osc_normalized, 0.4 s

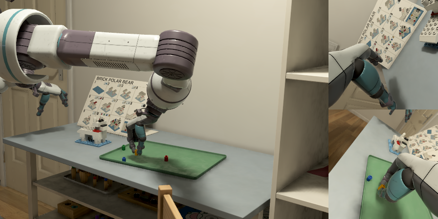R 473 -401 58, 1 0 -100, 48 88 0, 1, tips 21 42 153, 24 73 154, 9 54 84. L 680 148 142, 40 26 -88, -84 48 -24, 119, tips 22 14 152, 30 -130 154, 6 -130 154. Camera -1048 -1081 567, 92 34 -20, 35 -94 3

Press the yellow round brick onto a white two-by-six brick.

[0.115, 0.174, 0.483, 0.012, 0.007, 0.261, 1.00, 0.000, 0.000, 0.000, 0.000, 0.000, 0.000, 0.000, 0.001, -0.025, 0.000, 0.001, 0.000, 0.000, 0.000, 0.000, -1.00, 0.000, 0.000, 0.000, 0.000, 0.000, 0.000, 0.000, 0.000, 0.000]
